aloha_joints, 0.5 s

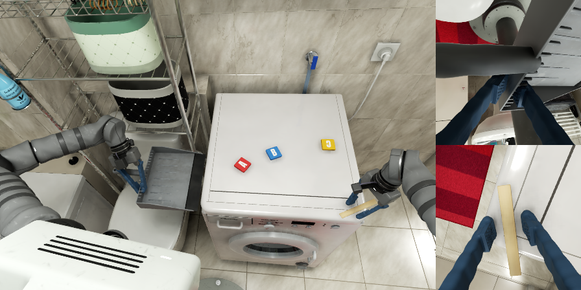R joints 90 48 -108 75 -101 92 -144, 565 -350 22, -16 14 -98, 66 76 0, 36. L joints 52 81 -71 109 -99 99 16, 321 365 28, -34 -43 -84, 46 -85 25, 2. Camera 88 -157 923, 48 32 -82, 44 -89 -9
[0.905, 1.418, -1.240, 1.911, -1.725, 1.722, 0.277, 0.02, 1.566, 0.844, -1.893, 1.309, -1.767, 1.604, -2.505, 0.29]

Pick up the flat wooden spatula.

[0.904, 1.423, -1.238, 1.913, -1.718, 1.714, 0.274, 0.00, 1.535, 0.728, -1.903, 0.931, -1.713, 1.671, -2.759, 0.29]
